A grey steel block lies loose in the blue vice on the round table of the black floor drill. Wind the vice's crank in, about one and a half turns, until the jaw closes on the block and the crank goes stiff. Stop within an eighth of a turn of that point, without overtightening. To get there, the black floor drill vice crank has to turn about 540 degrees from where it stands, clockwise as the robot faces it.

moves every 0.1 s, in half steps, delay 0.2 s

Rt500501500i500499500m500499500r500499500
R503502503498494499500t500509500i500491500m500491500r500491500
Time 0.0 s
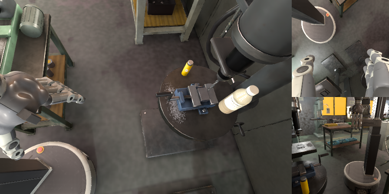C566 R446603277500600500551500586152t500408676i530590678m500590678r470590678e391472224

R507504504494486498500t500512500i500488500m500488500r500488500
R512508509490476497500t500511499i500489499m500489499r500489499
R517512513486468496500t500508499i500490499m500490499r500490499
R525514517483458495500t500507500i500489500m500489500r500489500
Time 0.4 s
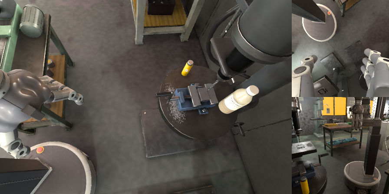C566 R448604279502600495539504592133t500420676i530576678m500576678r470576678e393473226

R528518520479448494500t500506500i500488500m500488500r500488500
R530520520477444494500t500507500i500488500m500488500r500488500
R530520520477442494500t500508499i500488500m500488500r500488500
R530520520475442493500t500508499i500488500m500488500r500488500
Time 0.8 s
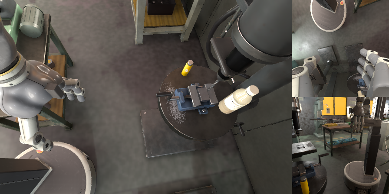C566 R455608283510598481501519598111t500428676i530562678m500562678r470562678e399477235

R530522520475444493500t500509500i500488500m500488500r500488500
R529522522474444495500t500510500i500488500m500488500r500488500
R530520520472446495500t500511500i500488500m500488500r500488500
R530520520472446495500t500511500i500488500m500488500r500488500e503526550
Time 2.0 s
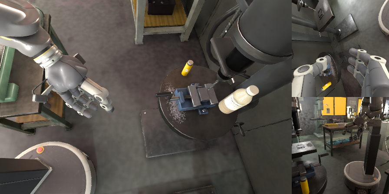C566 R476622296559571463425566507049t500461676i530533678m500533678r470533678e405495265

R529522516465454491500t500513497i500495499m500495499r500495499
R529522516464456488500t500501500i500501500m500501500r500501500e494538538
R528522518464456488500e501538533
R531522516464458488500e501538533
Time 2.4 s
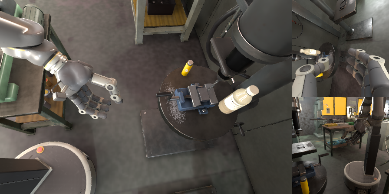C566 R483627300576557469435566463041t500467675i530532677m500532677r470532677e403503274

R531522515464460486500e506542531
R529522514462462486500e506546531
R531522515463462484500e511548530
R531522516463464482500e513550528
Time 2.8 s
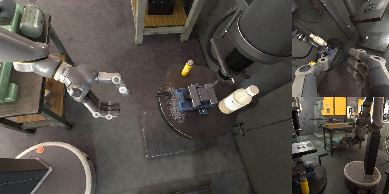C566 R490631304587544478454557432047t500464676i530534678m500534678r470534678e404513281

R529524514463466482500e513556528
R531522515462468480500e500560533
R533522515462468478500
R531522515465470476500
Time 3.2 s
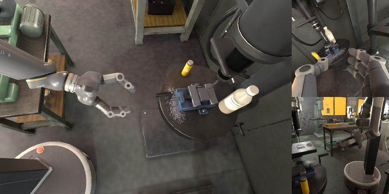C566 R498636309597524494485535407047t500464676i530534678m500534678r470534678e406525288

R532522513465472476500
R530520512467476477500e488574528
R524518511473482478500e502562517
R519512507482486483500e508552510
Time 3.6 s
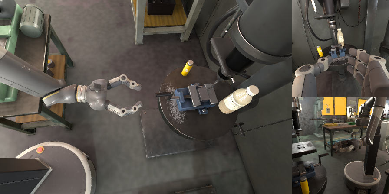C566 R504640312599507509509510401047t500464676i530534678m500534678r470534678e403541295

R515510504487490486500e504540507
R510506503492494492500e498526506
hold
hold
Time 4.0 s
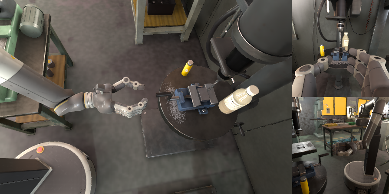C566 R507642314599500515515500401047t500464676i530534678m500534678r470534678e403550297

R500500500t500501500
R515502500t500505500i500496500m500496500r500496500
R531504500500498500500
R543504501i500496500m500496500r500496500
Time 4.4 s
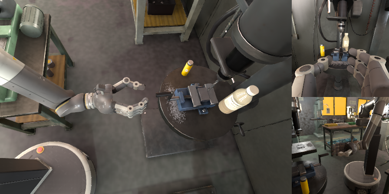C566 R509642314599500516516500401043t500466676i530532678m500532678r470532678e404551297

R547504502t500504500i500496500m500496500r500496500
R544502505t500504500i500496500m500496500r500496500
R540500504t500508500i500492500m500492500r500492500
R528498503t500502500i500499500m500499500r500499500
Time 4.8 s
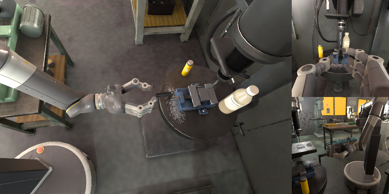C566 R519643315599500516516500401033t500471676i530527678m500527678r470527678e409554295

R518498503t500510497i500495499m500495499r500495499
R508500502t500504500i500496500m500496500r500496500
R502500501500498500500
Rt500501502i500497501m500497501r500497501
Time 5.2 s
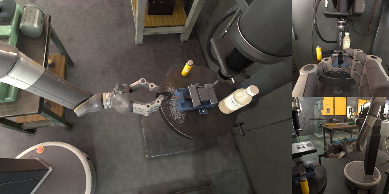C566 R523643316599500516516500401022t500477674i530522677m500522677r470522677e412555294

Rt500503501i500496500m500496500r500496500
Rt500504500i500495500m500495500r500495500
Rt500505500i500495500m500499500r500495500
R500500500t500505500i500495500r500495500
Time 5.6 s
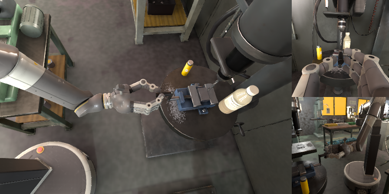C566 R523643315599500517517500401016t500480676i530518678m500519678r470518678e412555294

Rt500504498i500498499m500496499r500498499
Rt500513494i500495497m500490496r500495497
Rt500520490i500491496m500485495r500491496
Rt500522489i500491496m500485494r500491496
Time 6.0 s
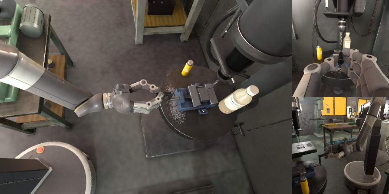C566 R523643316599500517517500401013t500483675i530513677m500519678r470513677e412555294

Ri500493497m500483494r500493497
Rt500521490i500496499m500482494r500496499
Rm500481494
hold
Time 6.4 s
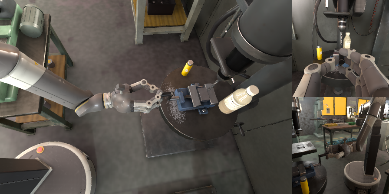C566 R523643316599500517517500401011t500486674i530503673m500520678r470503673e412555294

Rt500519491m500480493
R501500490512500503500t500517492i500501500m500481493r500501500
R502500478533500507500t500516493i500501501m500481494r500501501
R503506466560500510500t500515493i500502501m500482494r500502501e539490479
R506514454585500514500e556492469
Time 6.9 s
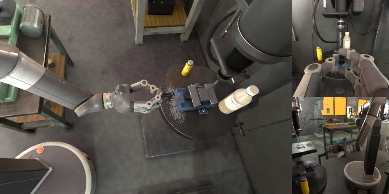C566 R523643313599500516516518403011t500485675i530504674m500520679r470504674e414553293

R506524452597498515500t500514494m500483495e559500466
R506532460593498514500i500501501r500501501e556516467
R505536466589500515500i500501501m500484495r500501501e546524473
R505540474589500515500t500513495e529534485
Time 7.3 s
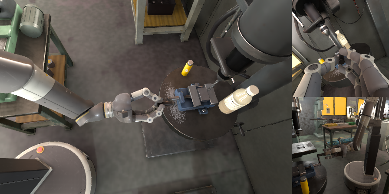C566 R525647305599500517512572432012t500485675i530505674m500520679r470505674e426554287

R503544480590500513500t500512495i500501500r500501500e514540493
R501548490591498514500m500485495e507546498
R501550498595498515500t500511495i500502500r500502500e507550498
R500550508597500515500m500486495
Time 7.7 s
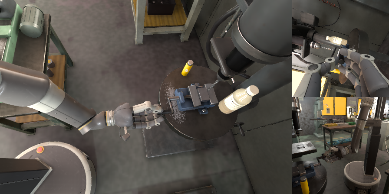C566 R525658301599500517500600503012t500485675i530506675m500520679r470506675e430562284

R497550518599500518500e508548494
R495548526601500518500t500513494i500499500m500485495r500499500e498546499
R495540536605500517500t500514494m500484495e499542498
R493534544607500518500i500498500r500498500e502536494
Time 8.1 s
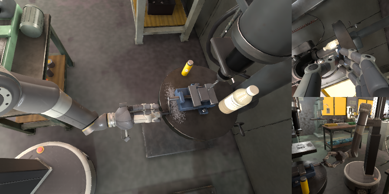C566 R525668305599500517488568572012t500484675i530507675m500520679r470507675e431572283

R491524549607500518500e502526494
R492512554607500518500e501518496
R491502556607498518500t500513495i500501500r500501500e498508499
R491490556607498518500t500512495m500485495e498496501
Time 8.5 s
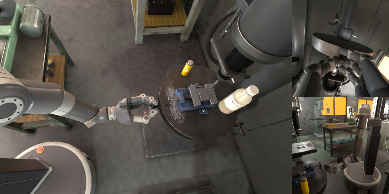C566 R523672315599499516484501599012t500485675i530506675m500520679r470506675e432579282

R491478551607498518500t500511495e497484503
R492468547607498518500e499476504
R494458540605500517500e501468504
R494454531599500516500e497458505
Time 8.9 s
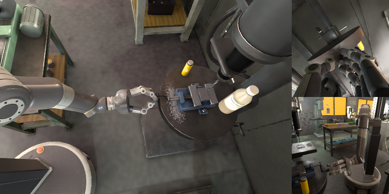C566 R521668325599500517488427567012t500484675i530507675m500519679r470507675e431577283

R497458520579498513500e486464515
R497466512558498509500e481468516
R498478508530500504500e482482514
Re492494506
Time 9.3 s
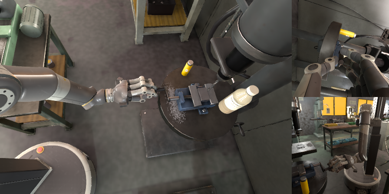C566 R521660330599500517498400510012t500484675i530507675m500519679r470507675e429570285

R499494504500500500500t500513495
hold
Rt500509496m500489496
R499496502494500498500t500503499m500497499
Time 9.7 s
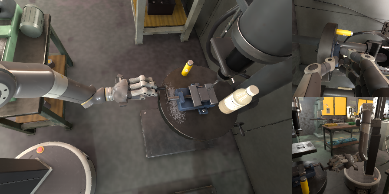C566 R521660330599500516499400508012t500484676i530507675m500519679r470507675e428569286

R499498502488500499500t500499500i500501500m500501500r500501500e482498512
R499498502480500497500t500498500i500503500m500502500r500503500e470500519
R499496502472498495500t500496500i500504500m500503500r500504500e465500522
R500496500462500494500t500496500i500506501m500504500r500506501e463502523
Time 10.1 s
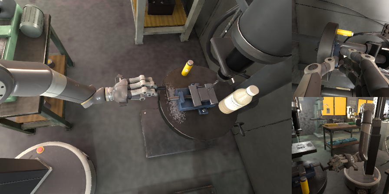C566 R521660330599500516497401516016t500482676i530508675m500521679r470508675e425570288

R501496498448500492500t500491500i500512502m500507499r500512502
R499494498424500488500t500493500i500512502m500503499r500512502
R500496494407502484500i500510502m500500499r500510502
R499494496407500484500r500506501
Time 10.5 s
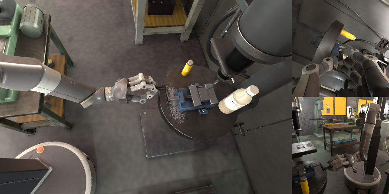C566 R521659330599500517489422562029t500475676i530520677m500527678r470520677e418570292

R501494498415500486500i500503501
R501492498413502485500t500499500e479500509
R500492500403502485500e479500509
R499492504399500484500i500501500
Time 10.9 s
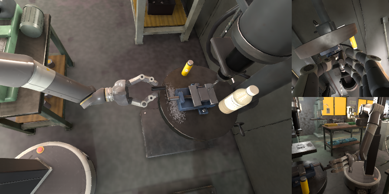C566 R521658329599500517483482597029t500473676i530524678m500526678r470524678e411571295

R496492507399500484500
R497494510405500485500e472510511
R497496510413500485500e491504504
R498498508419500485500e496504501
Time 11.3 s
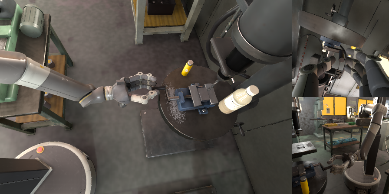C566 R520657331598500517485555582029t500473676i530525678m500526678r470524678e404572298

R500500508423502486500e496510501
R498506508423502488500e502506499
R498506506421500487500t500505500i500495500m500495500r500496500e498506499
R499508504419500487500e502510499
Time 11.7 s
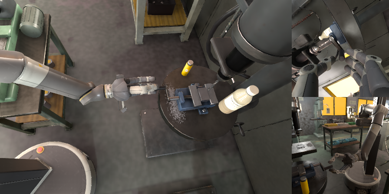C566 R520657333599500516494593536029t500473676i530525678m500525678r470524678e404574298

R497510503417500486500t500505500i500495500m500495500r500496500e501510498
R499508502419500487500t500501500i500499500m500499500r500500501e501506498
R499508502419498487500t500505498i500497499m500497499r500498499e502508499
R501510498417500486500t500502500i500499500m500499500r500499500e505510497
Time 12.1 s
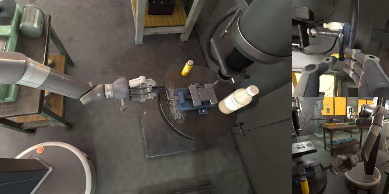C566 R520659333599500516503598482019t500478676i530520678m500520678r470521678e404576298

R501510496419500487500t500506498i500497499m500497499r500497499e501508498
R501510496419500487500t500510497i500495499m500495499r500495499e494514500
R499508496417500486500t500499500i500501500m500501500r500501500e498510499
R500506494415500486500t500496502i500502501m500501501r500500501e498506499
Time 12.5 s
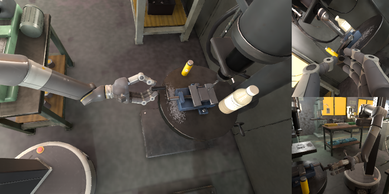C566 R520661333599500517512567427011t500483674i530517677m500518677r470518677e404578297

R502504492423500488500t500499502i500498501m500498501r500497501e496506501
R500504492437500489500r500496501e498502499
R500504494455500492500t500500501i500499500m500499500r500499500e505498497
R501502496470500496500t500503499i500498499m500498499r500498499
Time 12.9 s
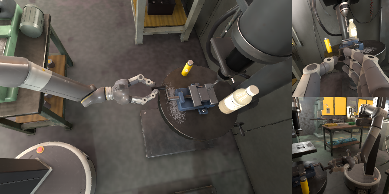C566 R520662331599500517517511402010t500483676i530515678m500516678r470516678e404579297

R501500498484500498500t500507498i500496499m500496499r500496499e502496499
R500498500494500498500t500503500i500497500m500497500r500497500
Rt500503501i500496501m500496501r500496501
R500500500t500502501i500496500m500501500r500496500
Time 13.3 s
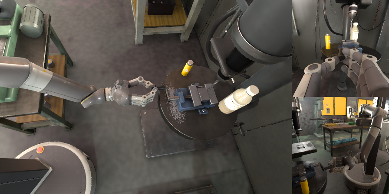C566 R520663331599500516516500401004t500487675i530513678m500514678r470513678e405579297

Rt500504501i500495500r500495500
Rt500501499i500498499m500498499r500499499
Rt500506497i500496498m500494499r500498499
Rt500511495i500493497m500491498r500496498
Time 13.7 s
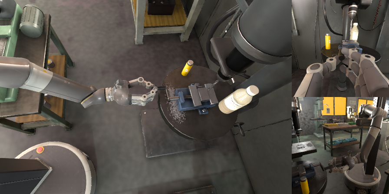C566 R520663331599500517517500401002t500488676i530511678m500514678r470509678e405579297

Rt500510495
Rt500508496i500494498m500494498r500498499
Rm500493497r500499499
Rt500509495i500493497r500498499
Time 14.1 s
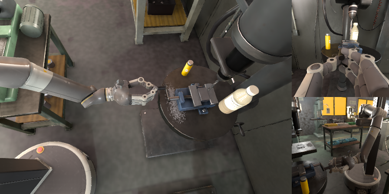C566 R521663331599500516516500401000t500490675i530510678m500512678r470505676e405579297

Rt500510495m500492497
R499492502512500503500t500511495i500492497r500498500
R497480503534500505500
R499462502560500510500e521454497
R499448498581500513500m500491497e533432492
R501442488593500514500e536428491
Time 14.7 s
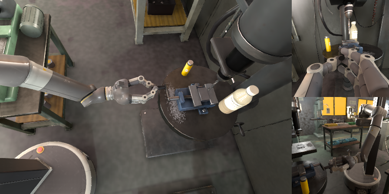C566 R520659332599500517516525405000t500490675i530510678m500512678r470503676e407574297

R504444478597500515500e533432486
R504448468599500516500e534436482
R505456458600500514500e542442474
R507464450597502515500
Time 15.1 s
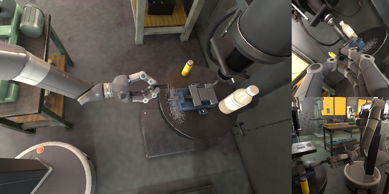C566 R521647328599501517509584447000t500490675i530510678m500512678r470503675e414558294

R509476444597502515500
R509486442597500515500
R509496444591500514500
R508506446581502513500e536496474
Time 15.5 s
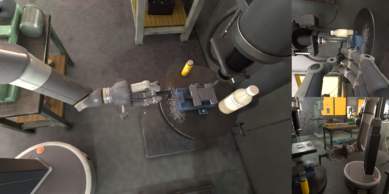C566 R523641318599500517496598519000t500490675i530509678m500512678r470503675e425549286

R507512450577500512500e515508491
R507520456577500512500e498520506
R507528458577502512500e496528509
R506532462579502513500e498532508
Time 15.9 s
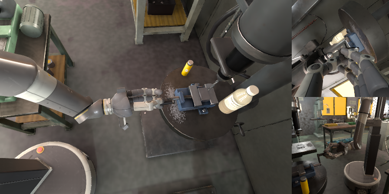C566 R525644306599500517487562577000t500490675i530510678m500512678r470503675e429549284

R504540468581500513500e501534504
R505542474583500514500e503540503
R503548480587500515500e503548503
R501552488591500516500e506550500
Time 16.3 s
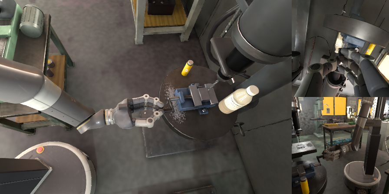C566 R526651300599500517483510598000t500490675i530510678m500512678r470503675e429557285

R501556498593500516500e509552498
R497556510597500517500
R497554518597500517500e501552498
R496546524591500516500e480550511
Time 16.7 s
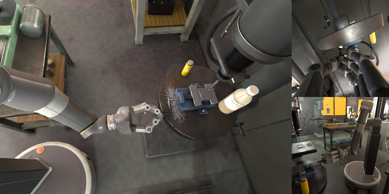C566 R526663300599500517486441580000t500490675i530510678m500512678r470503675e431568284

R495536528577500512500e471542515
R495528528563500511500t500510496i500492497m500490496r500499500e474532514
R495522526551500511500e478524513
R496516524537500508500e483514508
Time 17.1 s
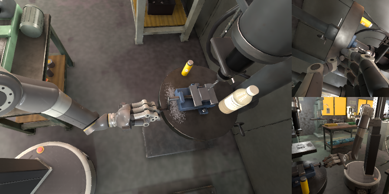C566 R525671306599499517495403526000t500491674i530510678m500513678r470503675e426578286

R497510518525500507500i500491497m500488496e493504502
hold
hold
hold
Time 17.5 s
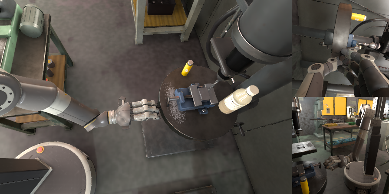C566 R524673307599500516498400509000t500492675i530510678m500513678r470502675e425580287

R497504510t500505498i500495498m500492497
R496504509t500501500i500499500m500498500
Rt500499500i500501500m500501500r500501500
R494504509t500497500i500502500m500502500r500503500
R492502508t500496499i500503499m500503499r500505500
R490500506t500492500i500505499m500505499r500509501
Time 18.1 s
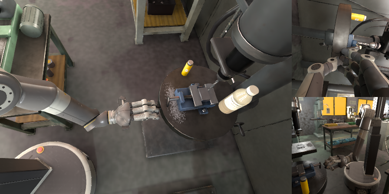C566 R524673308599500516498400510003t500490675i530512679m500516679r470503675e424580287

R484498506t500484501i500512499m500512499r500518502
R472498503t500477501i500519500m500520498r500519502
R453496496t500481501i500517501m500522498r500520502
R441492489i500511500m500509500r500515501
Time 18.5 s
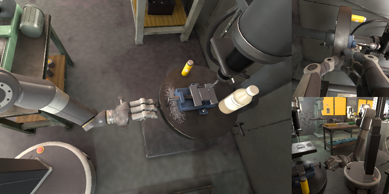C566 R520673308599501517499401510029t500476676i530524678m500529678r470519677e423579289

R431482488501500498500t500494500m500499501
R429476487
R439472490m500496500
R454470494
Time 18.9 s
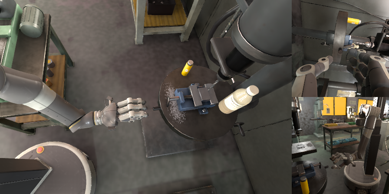C566 R504669305599500517499401510049t500464676i530534678m500536678r470534678e415574293

R476480498
R492494498
hold
hold
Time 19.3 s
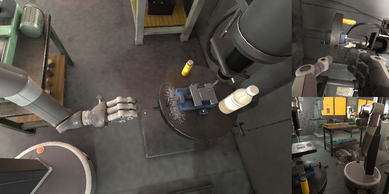C566 R499666304599500517498401510048t500464676i530535678m500535678r470534678e411569295

hold
hold
hold
R500500500
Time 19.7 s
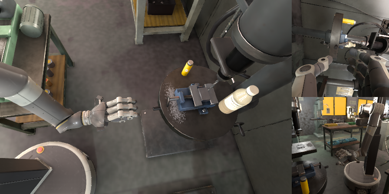C566 R499666304599500517498401510048t500464676i530535678m500535678r470534678e411569295

hold
hold
hold
hold
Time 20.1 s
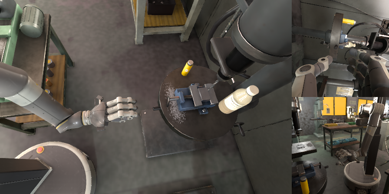C566 R499666305599500517498401510048t500464676i530535678m500535678r470534678e411570295

done
